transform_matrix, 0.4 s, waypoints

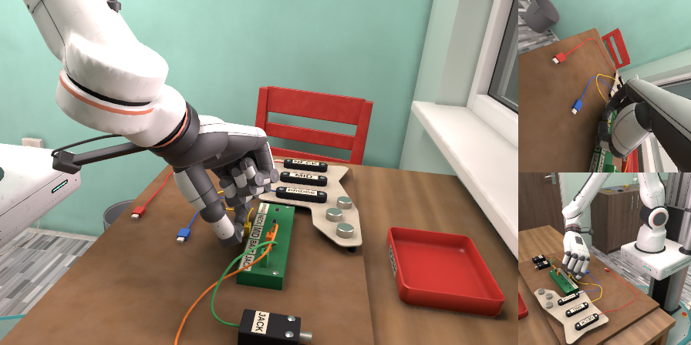R 542 -7 793, 47 3 -88, 5 100 6, 0, tips 24 50 155, 26 79 157, 9 63 90, -15 61 80, -31 59 73. Base. Camera 622 -515 1106, -12 91 -40, 99 15 6
matrix: -0.882 0.048 0.468 0.542 0.070 0.997 0.031 -0.007 -0.465 0.060 -0.883 0.793; gripper: 0.000; thumb: 0.024 0.050 0.155; index: 0.026 0.079 0.157; middle: 0.009 0.063 0.090; ring: -0.015 0.061 0.080; little: -0.031 0.059 0.073
base: 0.000 0.000 0.000

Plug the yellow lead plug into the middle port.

matrix: -0.934 0.054 0.352 0.544 0.070 0.997 0.033 -0.010 -0.350 0.055 -0.935 0.795; gripper: 0.001; thumb: 0.024 0.051 0.154; index: 0.025 0.084 0.156; middle: 0.008 0.062 0.104; ring: -0.015 0.058 0.091; little: -0.030 0.056 0.081
